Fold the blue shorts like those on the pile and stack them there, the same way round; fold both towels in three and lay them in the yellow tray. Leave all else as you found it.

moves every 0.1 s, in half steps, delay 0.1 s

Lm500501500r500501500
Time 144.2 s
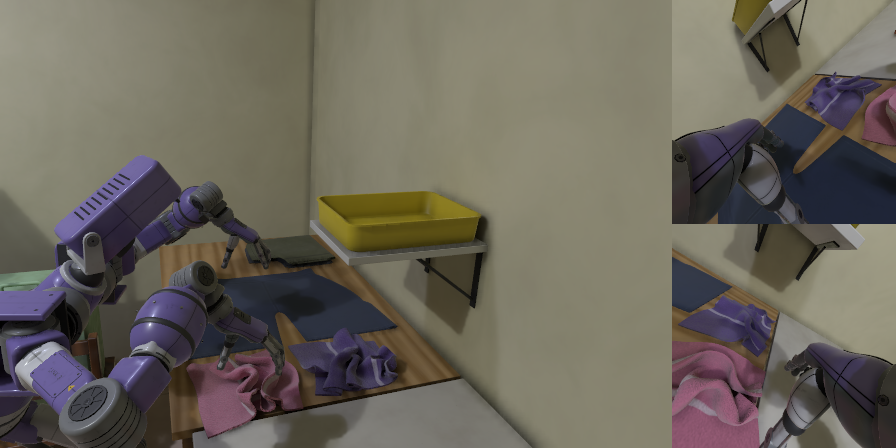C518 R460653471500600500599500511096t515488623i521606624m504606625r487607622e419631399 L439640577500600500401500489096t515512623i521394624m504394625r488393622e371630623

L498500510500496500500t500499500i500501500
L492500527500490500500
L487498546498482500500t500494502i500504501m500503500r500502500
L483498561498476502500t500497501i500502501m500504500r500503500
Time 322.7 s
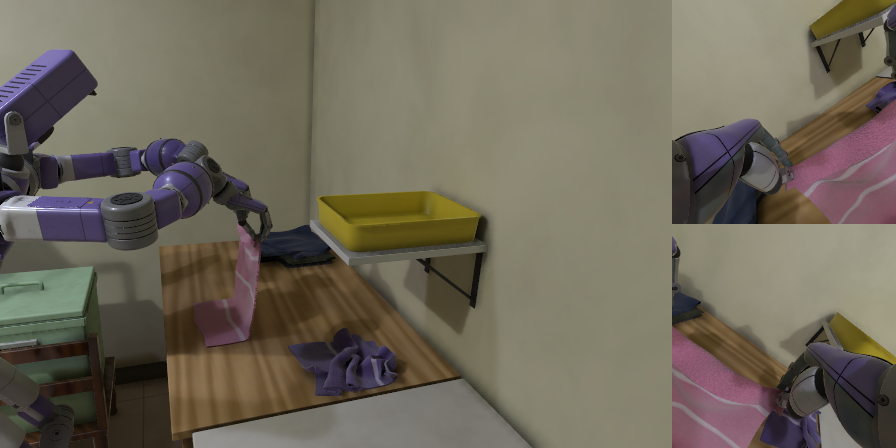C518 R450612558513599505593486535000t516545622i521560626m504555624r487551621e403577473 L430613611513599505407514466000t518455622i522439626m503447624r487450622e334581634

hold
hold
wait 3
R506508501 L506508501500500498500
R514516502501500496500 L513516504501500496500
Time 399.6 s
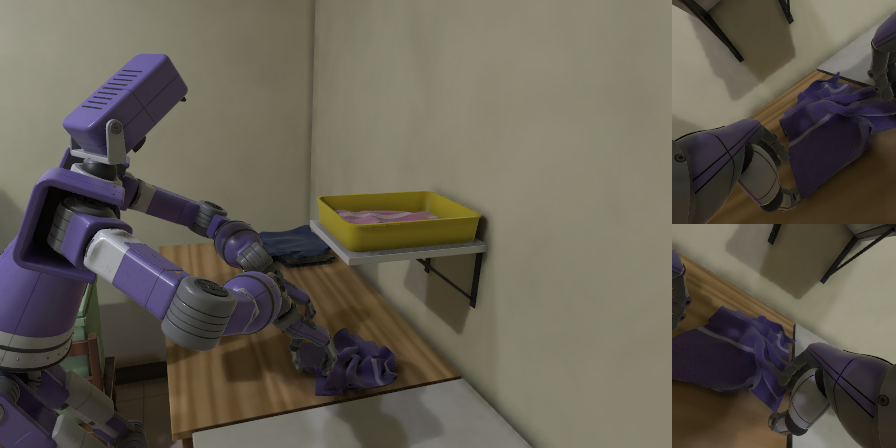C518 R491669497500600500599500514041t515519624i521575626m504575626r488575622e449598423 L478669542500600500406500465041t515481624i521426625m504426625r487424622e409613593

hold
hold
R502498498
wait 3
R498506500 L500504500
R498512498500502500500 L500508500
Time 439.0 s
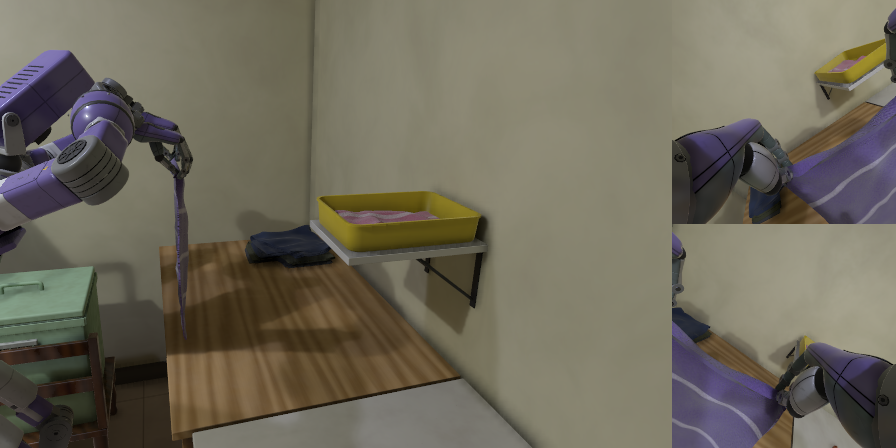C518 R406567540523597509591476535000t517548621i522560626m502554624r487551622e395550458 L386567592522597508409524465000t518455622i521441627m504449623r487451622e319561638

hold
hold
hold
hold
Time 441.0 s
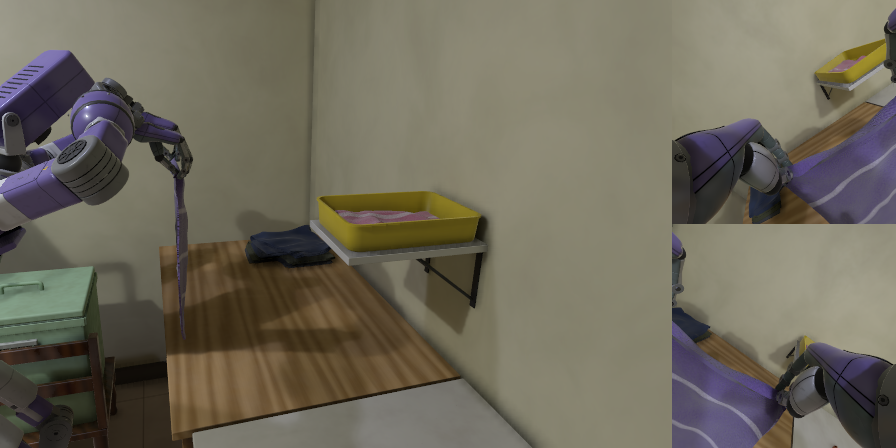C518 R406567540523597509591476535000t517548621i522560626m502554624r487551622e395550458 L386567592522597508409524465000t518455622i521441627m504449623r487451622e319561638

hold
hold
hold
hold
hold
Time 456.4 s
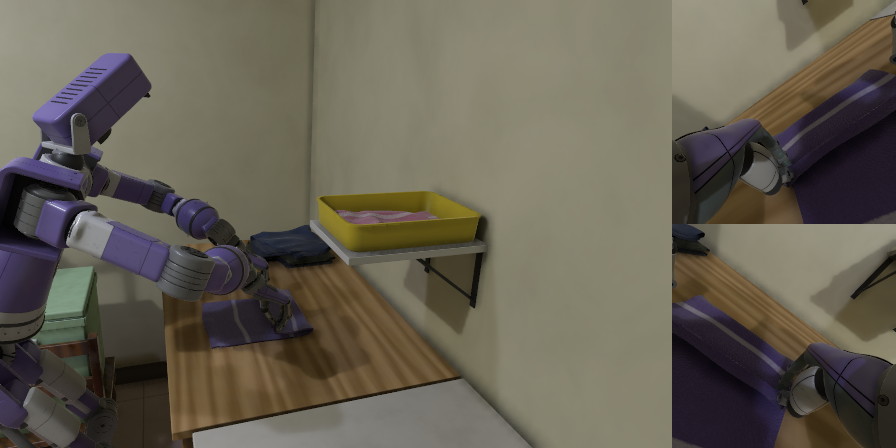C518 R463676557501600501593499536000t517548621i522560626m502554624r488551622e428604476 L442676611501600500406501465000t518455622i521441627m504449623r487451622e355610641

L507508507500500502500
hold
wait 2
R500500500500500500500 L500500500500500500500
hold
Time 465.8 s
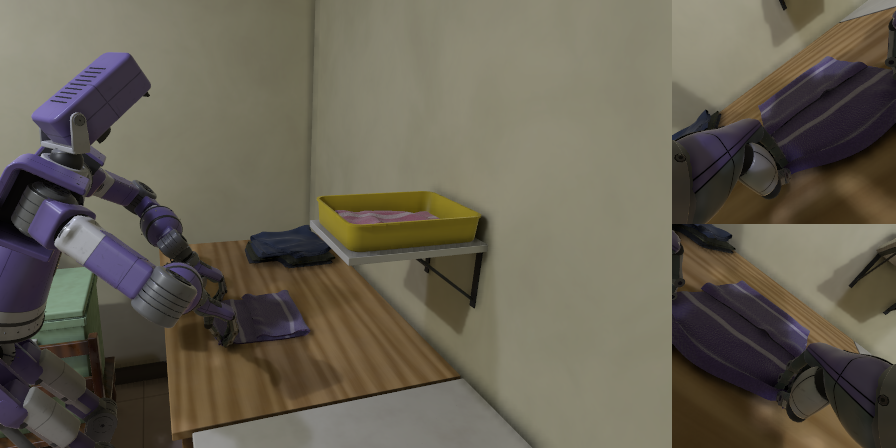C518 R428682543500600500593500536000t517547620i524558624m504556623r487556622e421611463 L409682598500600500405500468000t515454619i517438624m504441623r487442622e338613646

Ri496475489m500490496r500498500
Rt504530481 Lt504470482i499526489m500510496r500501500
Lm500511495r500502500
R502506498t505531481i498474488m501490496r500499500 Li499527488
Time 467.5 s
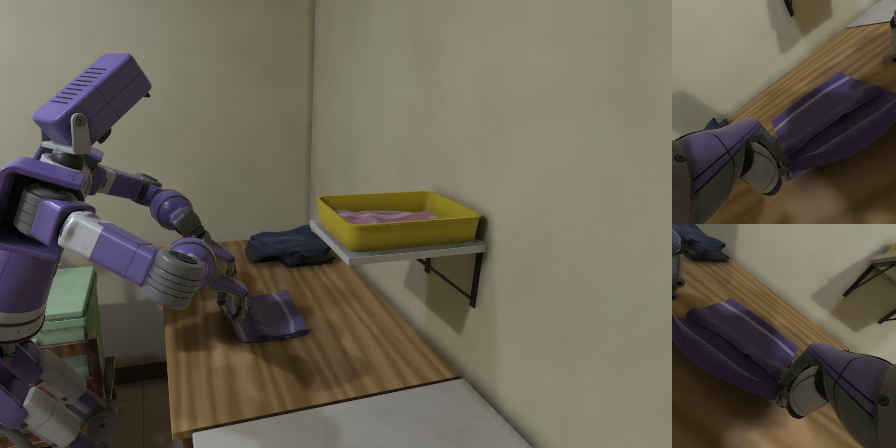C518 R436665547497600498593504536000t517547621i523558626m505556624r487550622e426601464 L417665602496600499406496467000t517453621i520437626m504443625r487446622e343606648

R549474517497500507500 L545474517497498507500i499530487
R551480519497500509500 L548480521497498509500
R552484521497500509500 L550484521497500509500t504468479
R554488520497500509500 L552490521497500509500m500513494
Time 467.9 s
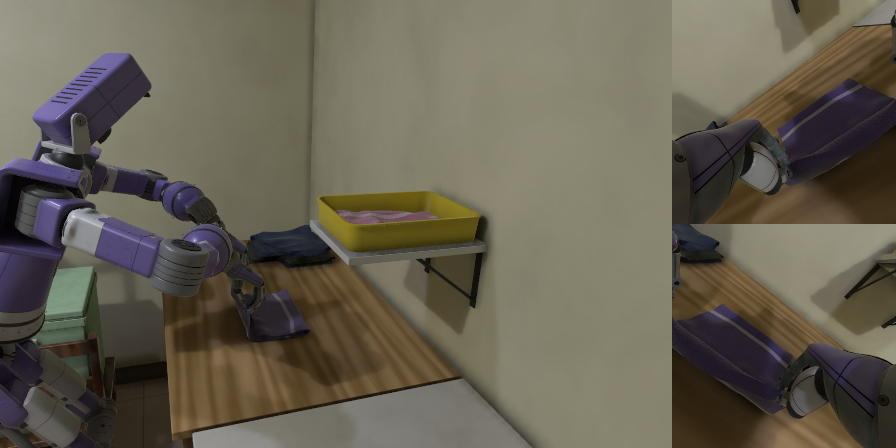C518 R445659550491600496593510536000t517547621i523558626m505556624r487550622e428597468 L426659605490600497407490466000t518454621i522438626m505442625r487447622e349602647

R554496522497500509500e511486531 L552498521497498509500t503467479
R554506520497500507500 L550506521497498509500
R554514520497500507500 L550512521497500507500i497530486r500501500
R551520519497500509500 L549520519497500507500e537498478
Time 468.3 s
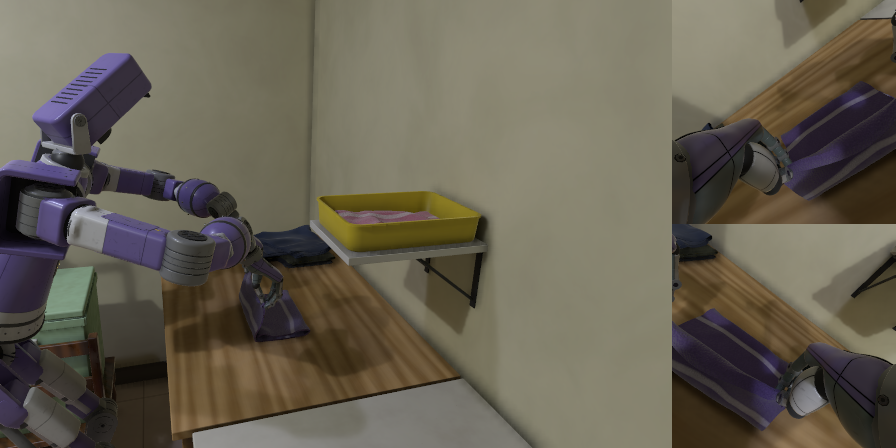C518 R456658554485599494592516535000t517547621i523558626m505556624r487550622e430594474 L436658609484599495408483465000t518454621i522438626m504443625r487447622e357601644

R549524519497502509500 L547526519497498509500t504466478
R547530517497500507500 L545530519497498509500
R543536516497500507500 L541534516497498507500
R541538514497500507500 L537538515499500506500
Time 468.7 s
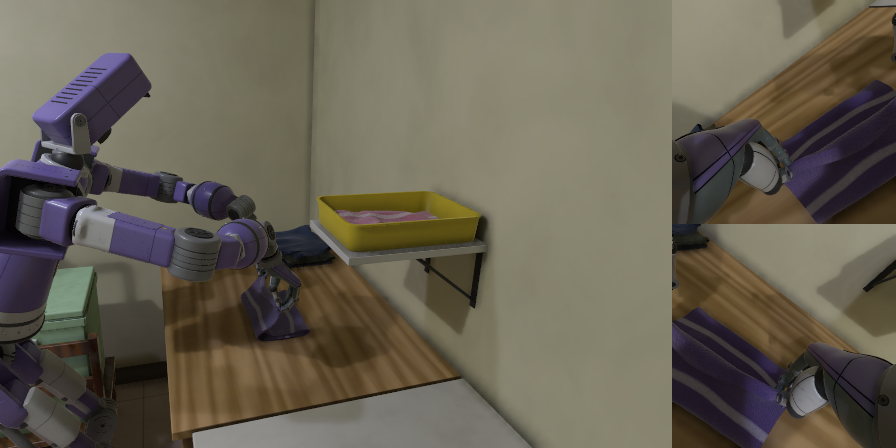C518 R467663558479597492591523535000t517547621i523558626m505556624r487550622e431596483 L446663613478597492409477465000t518454621i522438626m504443625r487448622e365602639

R537542515499500506500 L532542513499500506500
R530544512499500504500 L528544512499500504500
R526540508498500502500 L522540511498498502500
R519532505498500502500 L515534508498498502500
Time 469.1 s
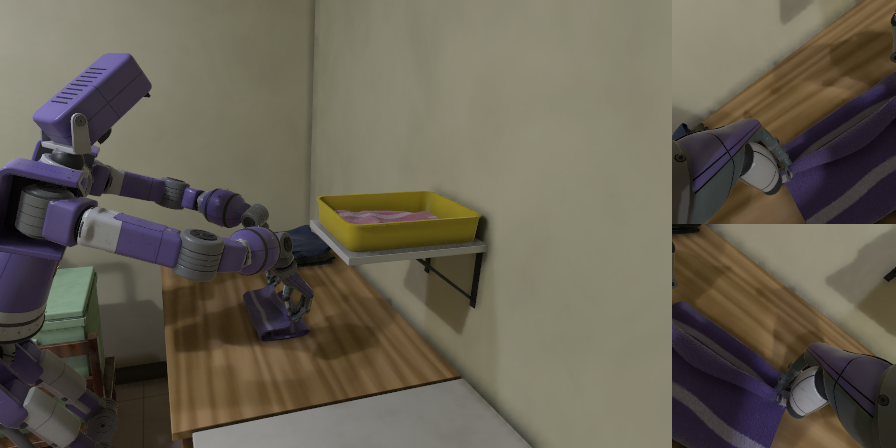C518 R474671561474596490590528534000t517547621i523558626m505556624r487550622e430601492 L453671616473596491410472466000t518454621i522438626m504443625r487448622e372605632

R511526504 L511524504
R507516503 L507516503500500502500
hold
L500502500
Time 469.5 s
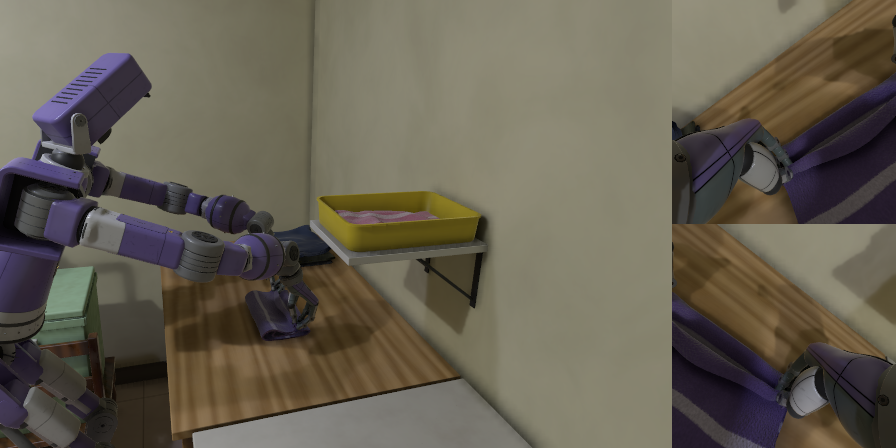C518 R477677562472596489589529534000t517547621i523558626m505556624r487550622e428603498 L455677617472595489411470465000t518454621i522438626m504443625r487448622e375607627

hold
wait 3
Rt504529482i497474488m500489495r500501500 L502500502t503469481i498528488m501511494r500499500
R502500500t501514493i497484494m499494498r500504500 Lt500484493i498518494m501506497r500497500
R504500499t499492501i498499498m499503500r500508500 Lt498506501i499505498m500497499r500491500
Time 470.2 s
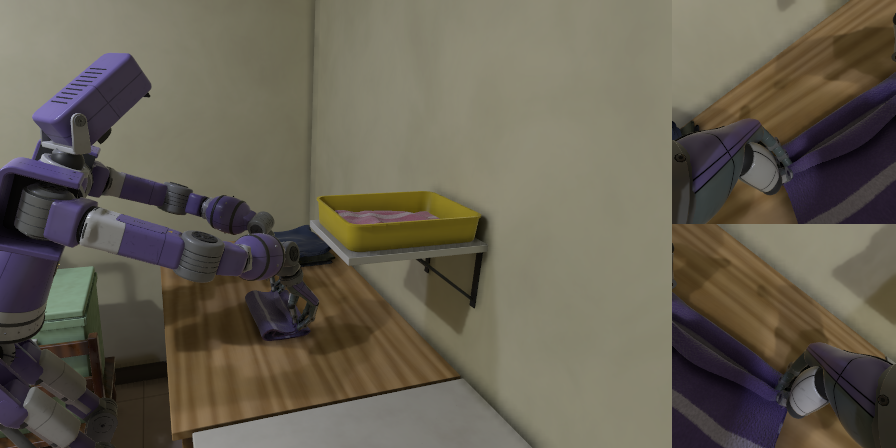C518 R477677562473596489589529534000t516547621i522558626m505556624r487550622e428603498 L455677617472595490411470465000t518454621i521438626m504443625r487448622e375607627

R504500501t499488503i499500499m500502501 L502500502t498511503i501503499m500498500r500494500
Rt499481504i500505499m501509501r500509500 L504500501t498518503i501497499m499492500r500490500
R502500502t499486503i500502500m501505501r500504500 Lt498513502i501499499m500497500r500497500
Rt500489501i500507500m500508500r500508500 L502500500t499511500i500493500m500493500r500493500
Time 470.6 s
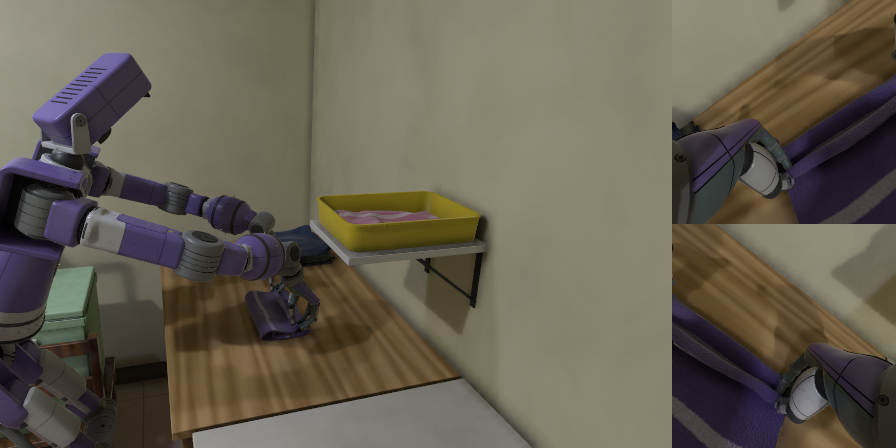C518 R477677562473596489589529534008t515536624i521560625m504559625r487559622e428603498 L456677617472595490411470465010t515464624i521440625m504440625r487440622e375607627

R502500502t500499500i500502500m500501500r500503500 L502500502t500501500i500498500m500499500r500498500
R502500502t500497500i500505500m500504500r500506500 Lt500503500i500495501m500496501r500495500
R504500501m500503500 L504500501i500497500m500497500
Lt500502500
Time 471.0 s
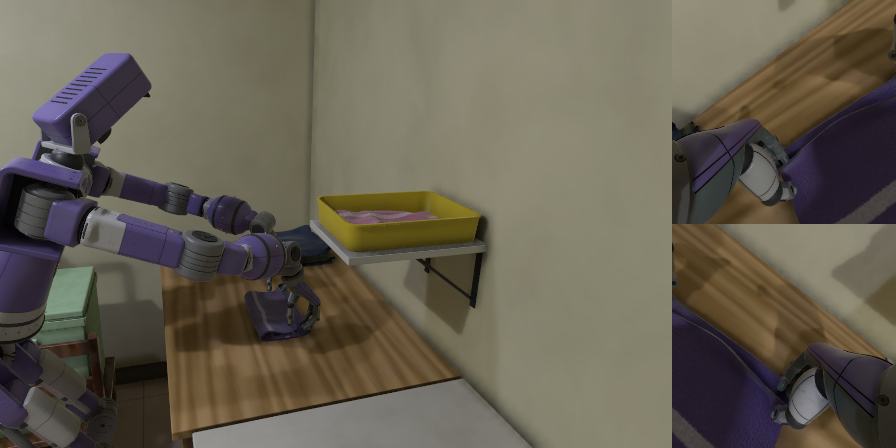C518 R478677562473596489589529534022t515528625i521565625m504565626r487565622e428603499 L456677617472595490411470465023t515473625i521435625m504435625r487434622e376607626

hold
hold
hold
R502500502t500497500i500503500m500503500r500503500 L502500502500502498500t500503500i500497500m500497500r500497500
R507500503t500499500i500502500m500501500r500502500 L507500503499502496500m500498500
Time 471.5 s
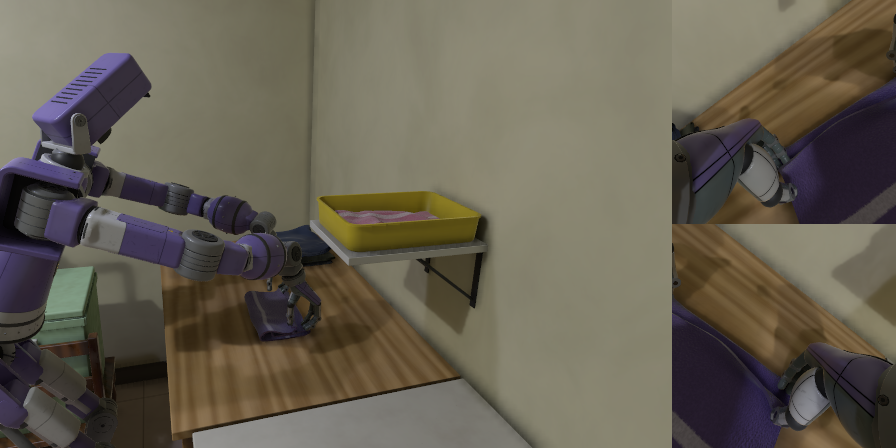C518 R478677563473596489589529534027t515526625i521568625m504568626r487568622e428603499 L457677617472595490411470465027t515474625i521432625m504432625r487432622e376607626

R509500505502500498500t500494500i500506500m500506500r500506500 L509500503499502496500t500506500i500494500m500495500r500494500
R509498505501500496500t500499500i500502500m500501500r500501500 L509498503501500494500t500502500i500498500m500498500r500498500
R509496503503500493500t500494500i500506500m500506500r500506500 L509494503503500493500t501506500i500494500m500494500r500494500
R507492503503500493500t501499500i500501500m500501500r500501500 L507492503503500493500t501502500i500498500m500498500r500498500
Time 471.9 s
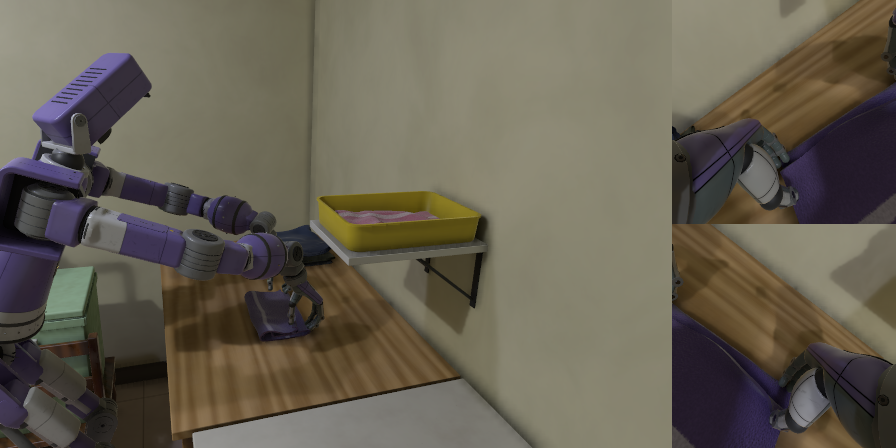C518 R480677563474596490590527534035t514522625i521572625m504572626r487573622e428604501 L459677618475596490410473466037t514479624i521427625m504428625r487427622e376607626

R506488501503500493500t501493500i500506500m500506500r500506500 L507488503503500493500t500506500i500494500m500494500r500494500
R504482501501500494500t500499500i500501500m500501500r500501500e506484489 L504484501501500494500t500502500i500499500m500498500r500499500
R502476500501500496500t500494500i500505500m500506500r500506500 L502476502501500494500t500505500i500496500m500495500r500496500
R500470500503500495500r500504500 L500470500503500493500e491482518
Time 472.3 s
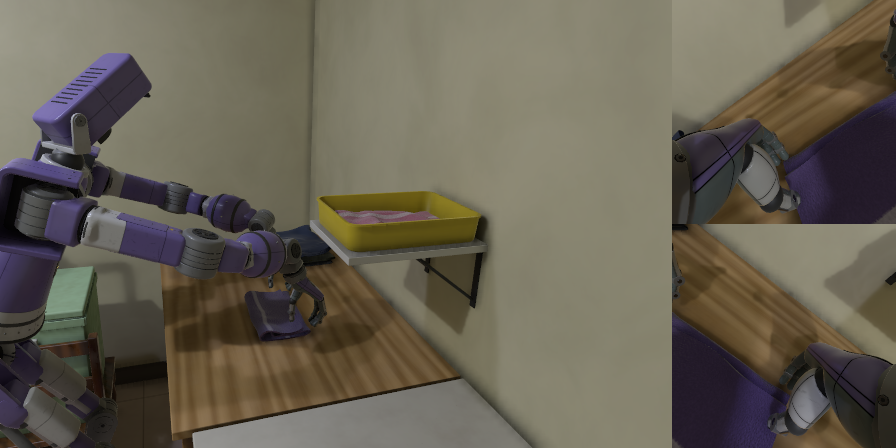C518 R481674564479597492591523535044t515517625i521577625m504577626r487577622e429602499 L460674619479598492409478466046t515483625i521423625m504422625r487422622e375607627

R498468498503500493500 L496466499
R496466499503500493500 L494466499501500496500
R493472497501500494500i500501500 L494472499501500494500
R494476499501500496500 L496478499503500493500
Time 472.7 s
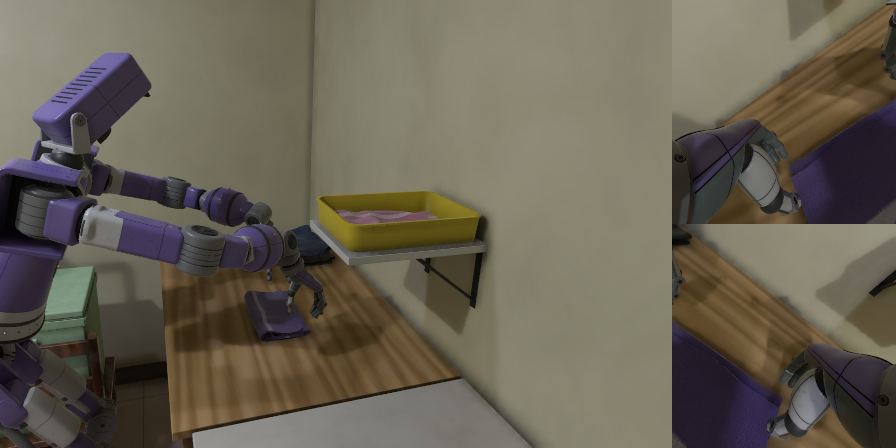C518 R481667563484599494592517535051t515514625i521580625m504581626r487581622e430598493 L459667619484599494408483465052t515486625i521420625m504420625r487420622e372603632

R496488499502500498500 L497488496
hold
L500500500
hold
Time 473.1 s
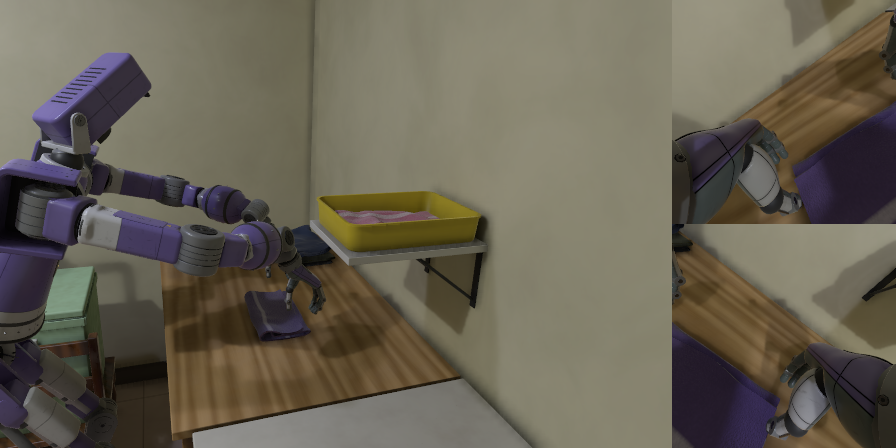C518 R480665563485599494592516535052t515513625i521580625m504581626r487581622e430597492 L459665618486599495408485465052t515486625i521420625m504419625r487420622e371603633

hold
hold
R489498506502494498500 L487492506500502498500
R475494512501488496500 L474482514501504494500
R462490516503480493500 L459470522503504491500
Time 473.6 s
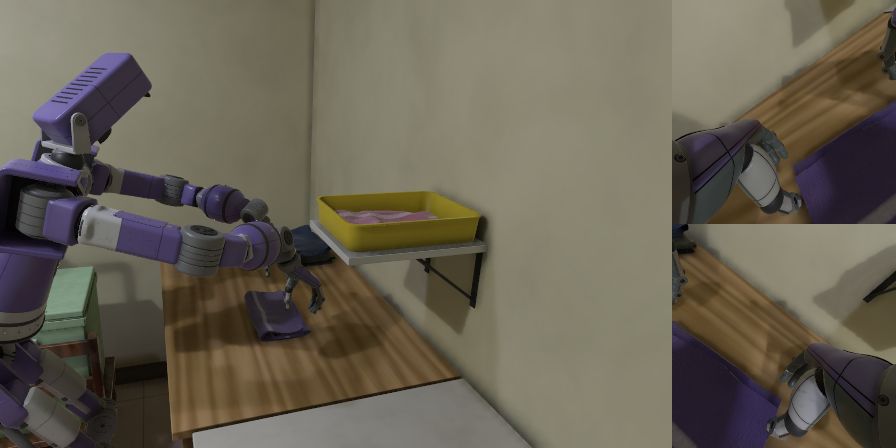C518 R479665564486599495591515538052t515513625i521580625m504581626r487581622e430597491 L457664619487599495407486466052t515486625i521420625m504419625r487420622e370602634

R453488521505476493500 L449464526502506490500
R449490522505472491500 L440460529504506489500
R445492524505470491500 L434456530504506487500
R447494522505470491500 L432452531504508487500
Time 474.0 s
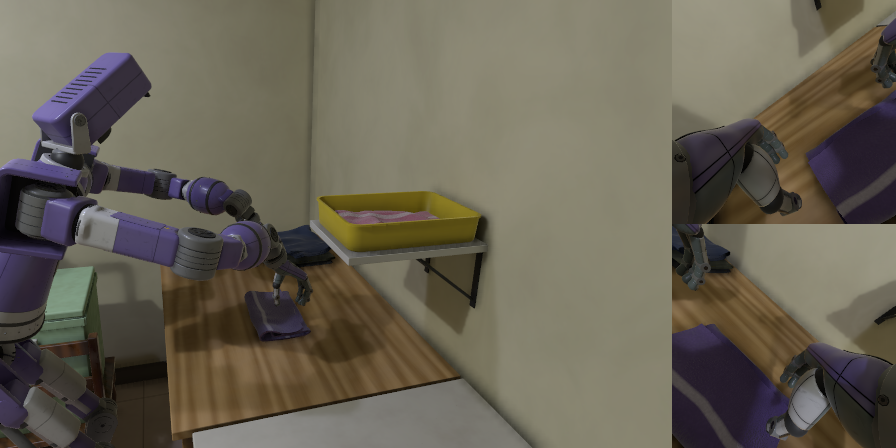C518 R470663568493600496584508554052t515513625i521580625m504581626r487581622e430597487 L447656625495600498405494469052t515486625i521420625m504419625r487420622e358600644

R448498520507470493500e500500484 L432452531502508490500
R452500519507472495500e500498486 L430452531502508490500
R454500519507476495500 L428450531502508490500
R452500519505476495500 L426448531502508490500
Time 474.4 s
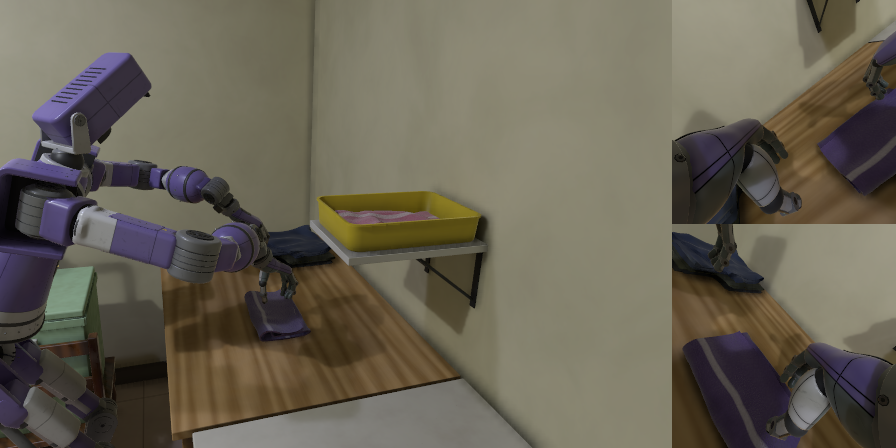C518 R460662573499600500571501570052t515513625i521580625m504581626r487581622e430598483 L433646631504600501403504475052t515486625i521420625m504419625r487420622e339595653

R454502519506476497500 L426448529500508490500
R456502519508476497500 L426446529500508488500
R460502516508478497500 L426448529500508490500
R460502516505478495500 L426448529502508490500
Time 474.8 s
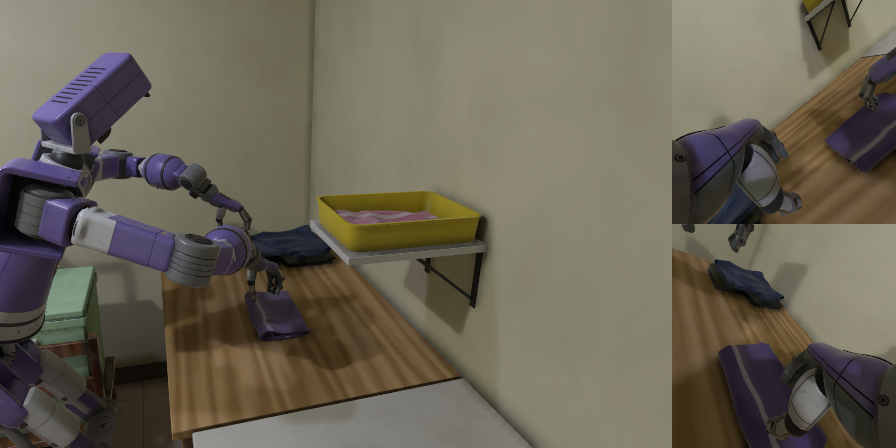C518 R450662577502600504558495581052t515513625i521580625m504581626r487581622e430599482 L417635638513599502403513480052t515486625i521420625m504419625r487420622e319587656

R460504516505478495500 L425448527502508490500
R464504516508478497500 L427448527500506490500
R468504513508478497500 L427448527500506490500
R472504512506480497500 L433454524501506492500e412466465
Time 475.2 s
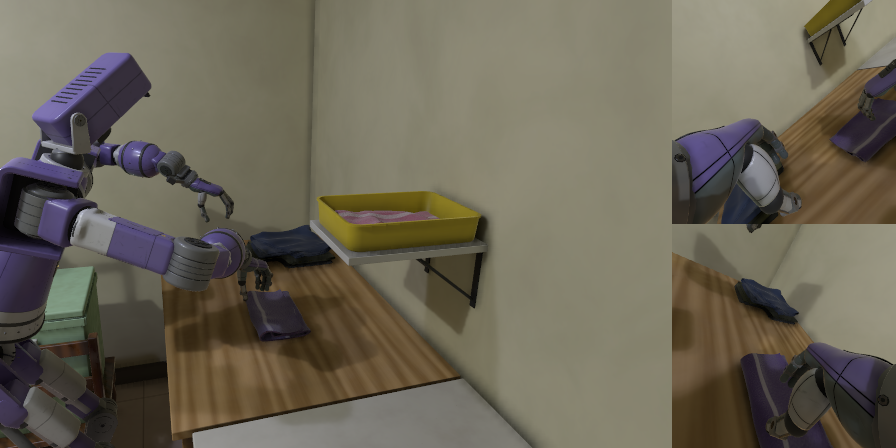C518 R442663581504599509544490589052t515513625i521580625m504581626r487581622e429601481 L402624644520598502403521486052t515486625i521420625m504419625r487420622e298578653

R475504510504484497500e502496502 L444460519501506494500e432480466
R483504507504488497500 L460470514501504496500
R491502505502492498500 L473480510501504496500
R494504503500496500500 L484490504
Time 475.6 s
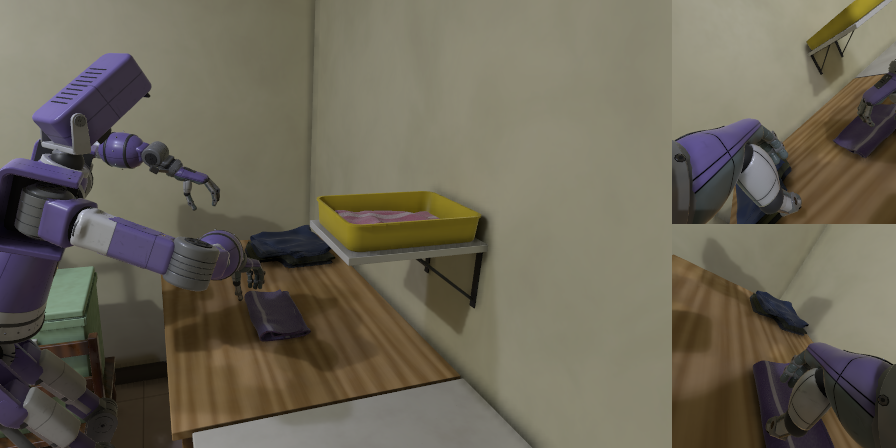C518 R438664583505599513533486593052t515513625i521580625m504581626r487581622e429601481 L391616647526597503404526490052t515487625i521420625m504419625r487420622e281572646

hold
hold
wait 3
L500502502
hold
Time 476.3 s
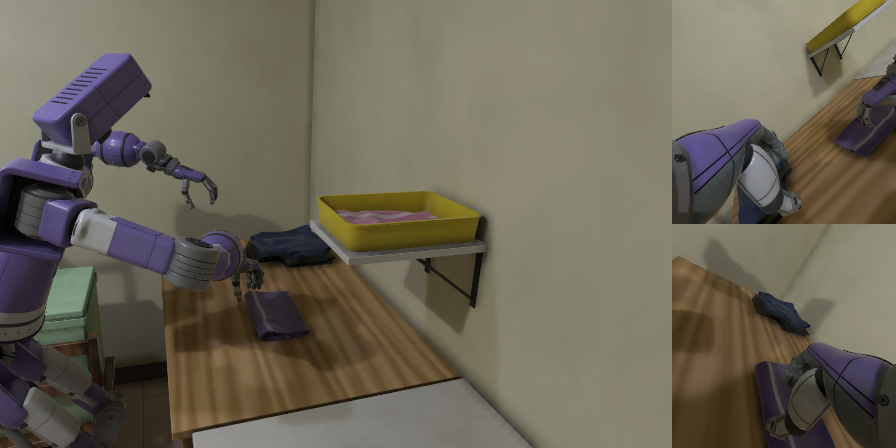C518 R437664583505599513533487593052t515513625i521580625m504581626r487581622e429601481 L390615648526597503404526490052t515487625i521420625m504419625r487420622e280571645

hold
hold
B501498500
B504494500
L500500498 B508487500
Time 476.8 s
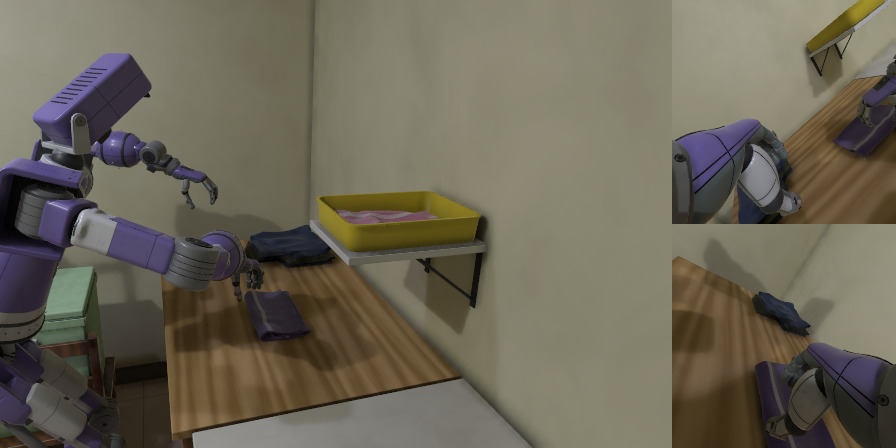C518 R438664583505599513533487593052t515513625i521580625m504581626r487581622e429601481 L391615648526597503404526490052t515487625i521420625m504419625r487420622e280571645

R504500497 B512480500
B515473500
B518468500
B520466500
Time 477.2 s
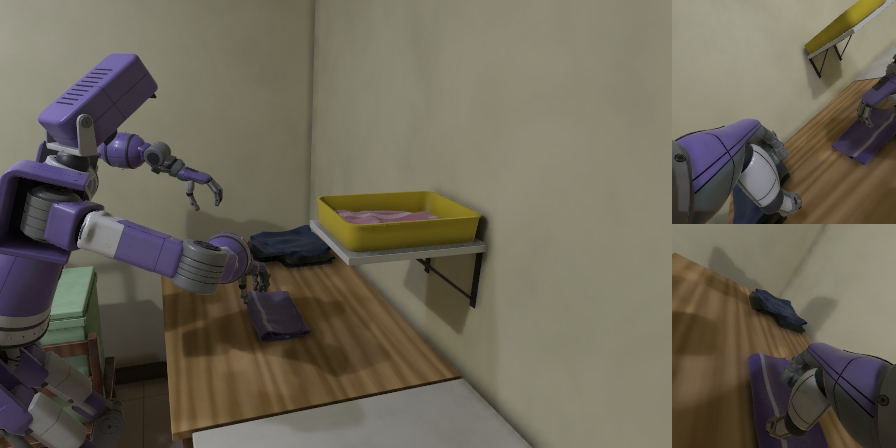C518 R444664577505599512533487593052t515513625i521580625m504581626r487581622e436601475 L397615642526597502404526490052t515487625i521420625m504419625r487420622e287571639

B521465500
B520465500
B519466500
B517469500
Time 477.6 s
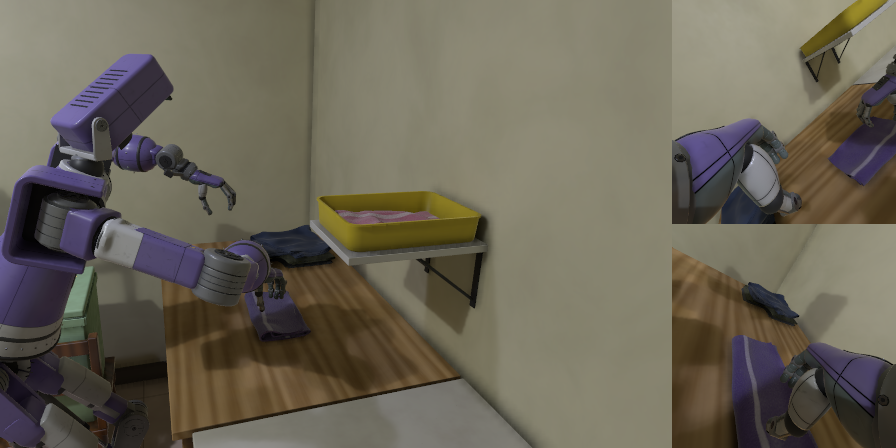C518 R458664567505599513533487593052t515513625i521580625m504581626r487581622e449601465 L410616632526597503404526490052t515487625i521420625m504419625r487420622e300571629

B515474500
B512480500
B508487500
hold
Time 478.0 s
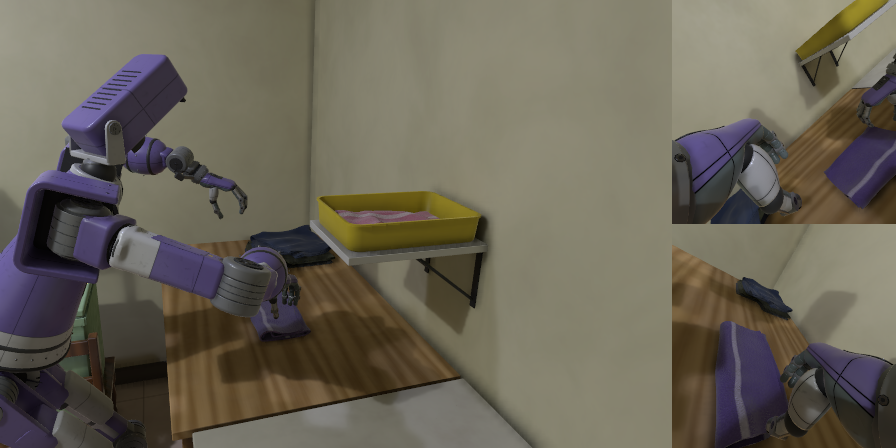C518 R468664558505599513533486593052t515513625i521580625m504581626r487581622e459601456 L421615623526597503404526490052t515487625i521420625m504419625r487420622e310571620

hold
hold
hold
hold
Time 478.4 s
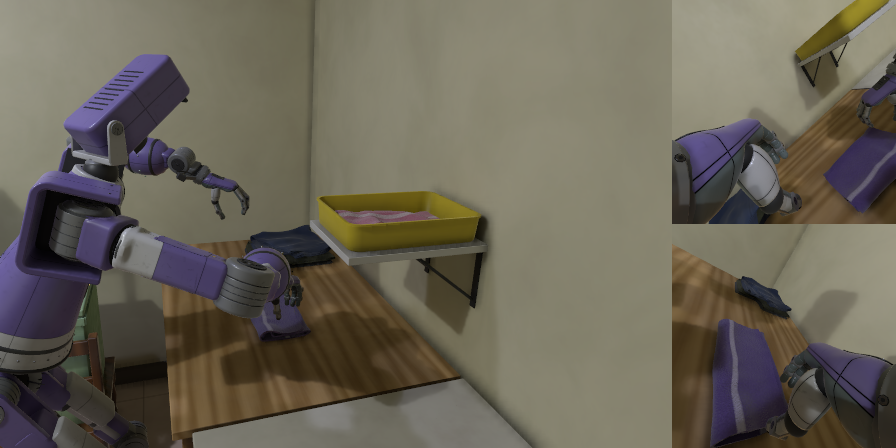C518 R468664558505599513533487593052t515513625i521580625m504581626r487581622e460601456 L421615622526597503404526490052t515487625i521420625m504419625r487420622e311571619

hold
hold
hold
R500500500500494500500
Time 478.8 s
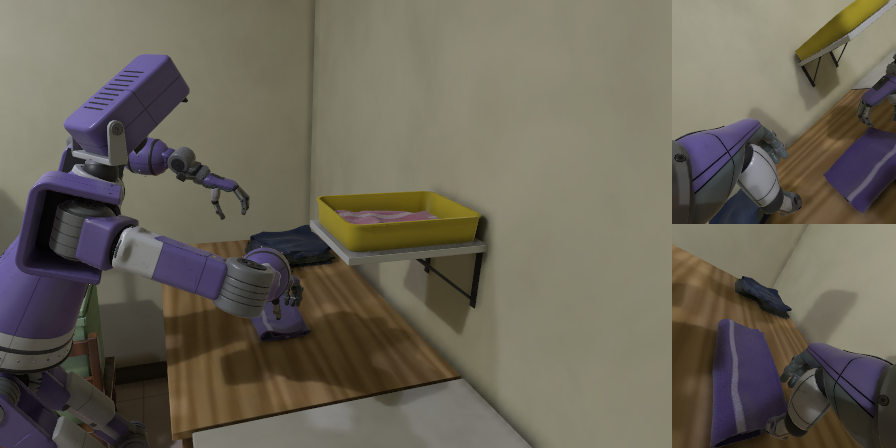C518 R469664557505599513533487593052t515513625i521580625m504581626r487581622e460601455 L421615622526597503404526490052t515487625i521420625m504419625r487420622e311571619

R502502500500486500500
R502502502500480500500
R502502502502476500500
R500506502502472500500
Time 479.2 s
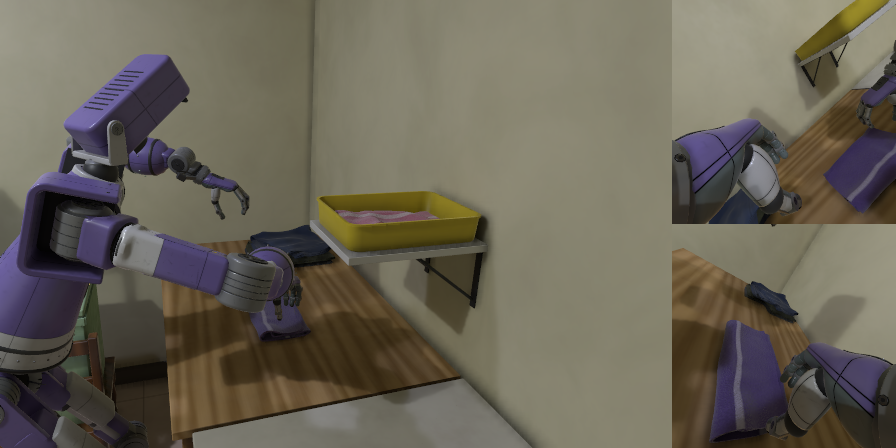C518 R469664558503599513523487596052t515513625i521580625m504581626r487581622e461598456 L421615622526597503404526490052t515487625i521420625m504419625r487420622e311571619

R502510500500470502500
R502512502500472502500
R504512501502472500500
R504516501502470500500
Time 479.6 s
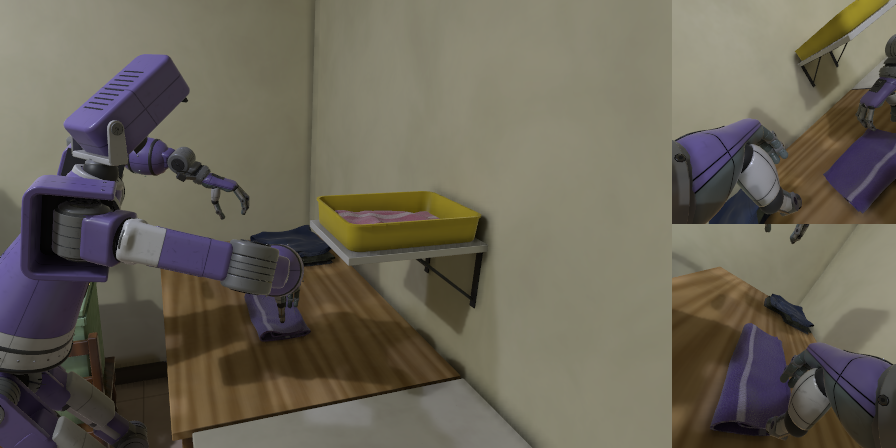C518 R469666558500599514503486599052t515513625i521580625m504581626r487581622e463592459 L421615622526597503404526490052t515487625i521420625m504419625r487420622e311571619

R502520502500470500500
R500524502500468500500
R498526502502468500500
R500532500502472500500
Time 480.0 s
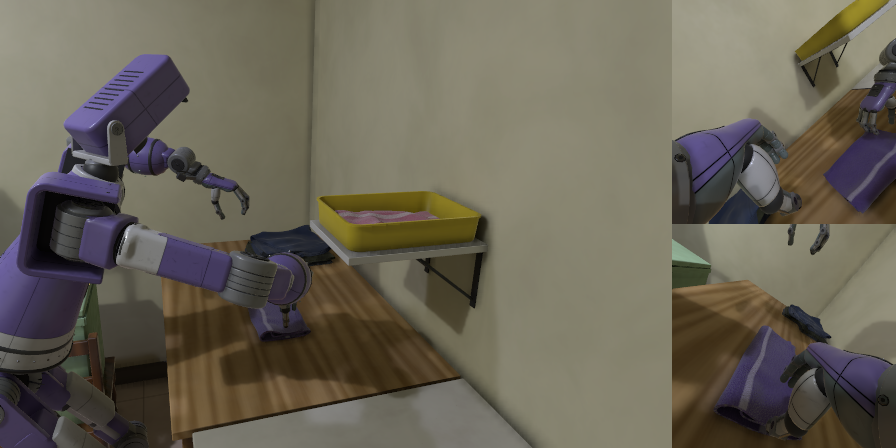C518 R469671558496599515479485596052t515513625i521580625m504581626r487581622e460602462 L421615622526597503404526490052t515487625i521420625m504419625r487420622e311571619

R500538500500476500500
R500536500500482500500
R500530500500488500500
R500518500
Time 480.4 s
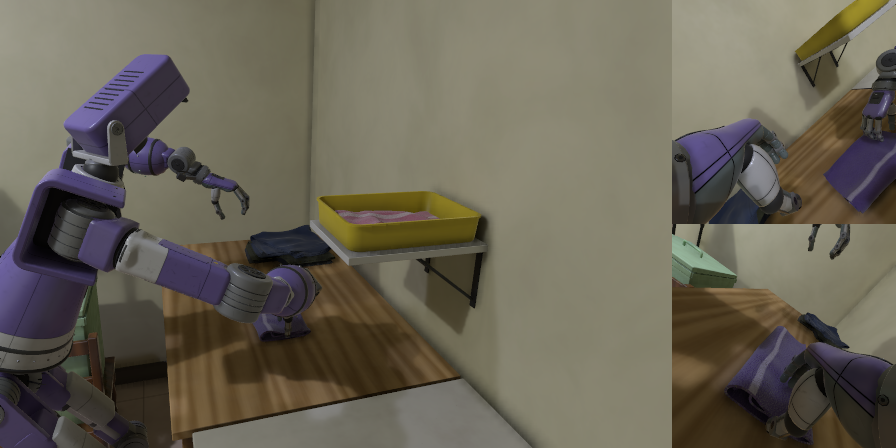C518 R469678558494599515466484593052t515513625i521580625m504581626r487581622e458608465 L421615622526597503404526490052t515487625i521420625m504419625r487420622e311571619

hold
R500502500
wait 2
R500502500
R500504502
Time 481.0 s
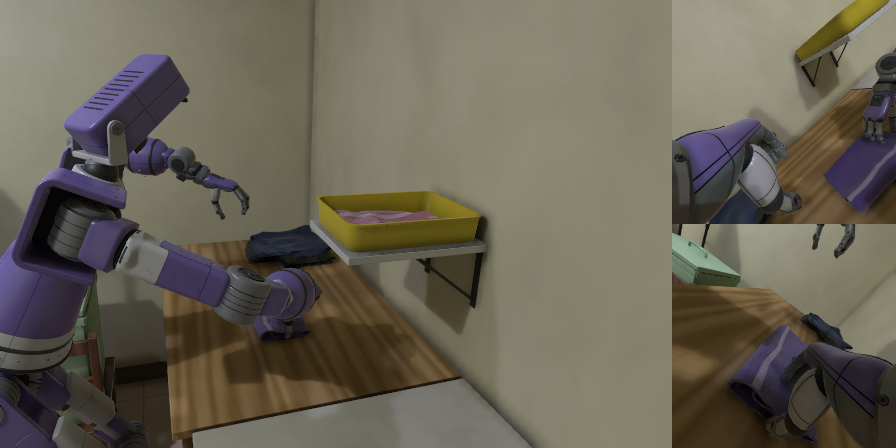C518 R469679558494599515465484592052t515513625i521580625m504581626r487581622e457610466 L421615622526597503404526490052t515487625i521420625m504419625r487420622e311571619

R500506502
R498508502
R498508500
R500506500
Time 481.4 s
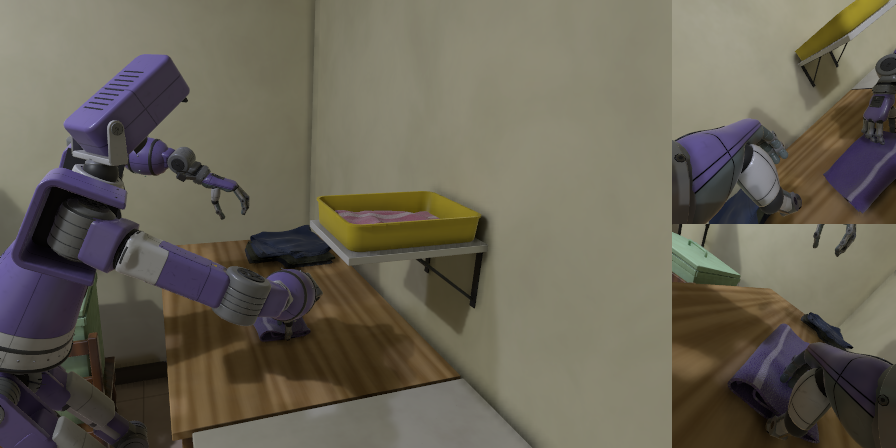C518 R469680559494599515465484592052t515513625i521580625m504581626r487581622e457611467 L421615622526597503404526490052t515487625i521420625m504419625r487420622e311571619

R500508500
hold
hold
R500506500t500500499m500500499
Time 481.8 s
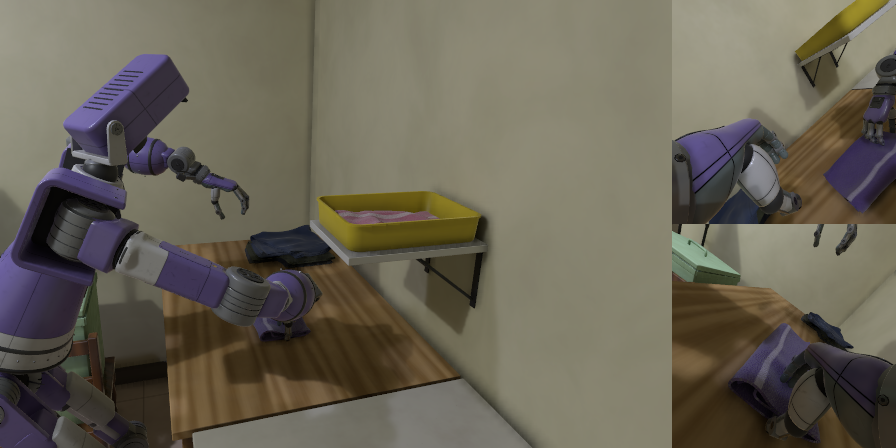C518 R469681559494599514465484592052t515513625i521580625m504581626r487581622e457611467 L421615622526597503404526490052t515487625i521420625m504419625r487420622e311571619

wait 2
Rt499501500
hold
Rm499499501
hold
Rt500503501i500498500m500498501r500498500
R500506500502500500500t500508500i500496500m500499500r500494500
R500506500504500499500t501521497i500489499m500495499
R498506500504500501500t503537490i499480496m500490497r500495500
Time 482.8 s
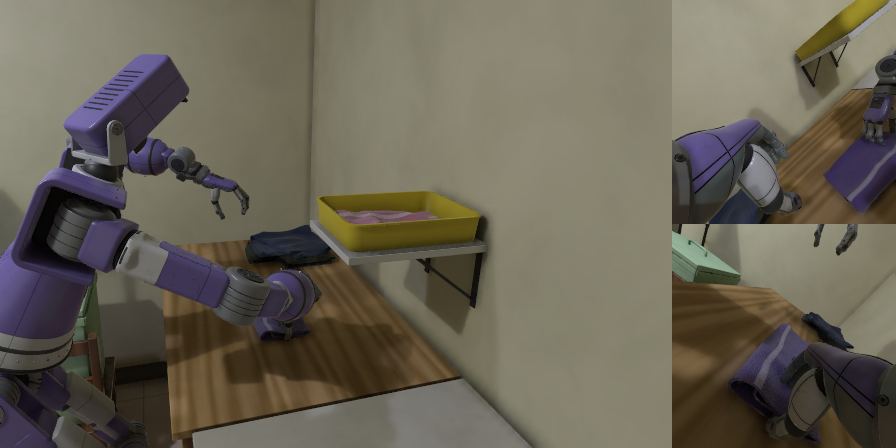C518 R469681559494599515465484592050t515514624i521579625m504579626r487579622e457611467 L421615622526597503404526490052t515487625i521420625m504419625r487420622e311571619

R498504502504500501500t504542483i499474493m501485496r500495500
R500504502504500501500t503527489m501487497r500493500
Rt501512496i500486496m500492499r500493500
R500506500502500502500t500503500i500491498m500497500r500497500
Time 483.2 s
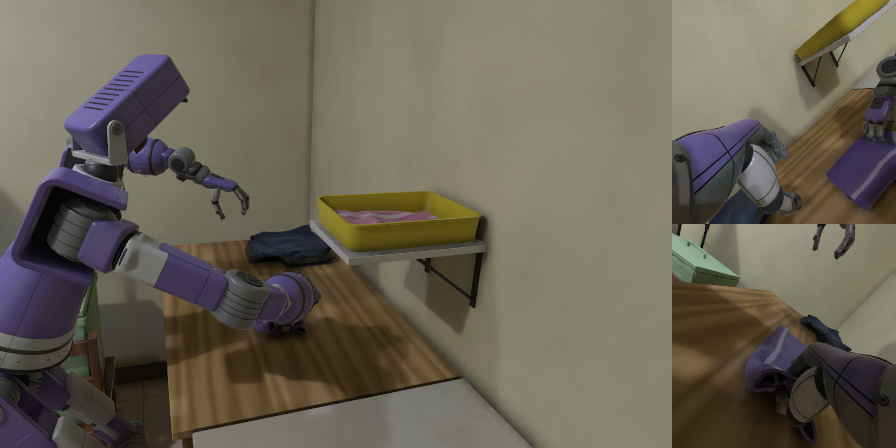C518 R469681560493598518465481592006t517545617i520565623m504568623r487571622e456613467 L421615622526597503404526490052t515487625i521420625m504419625r487420622e311571619

R500508500504500501500t499490504i500498500m500500501r500500499
R498508502504500501500t498480506i501504501m500502502r500502500
R498504502504500501500i501502502m500500502r500501500
R498504502505500503500t498486504i501503502
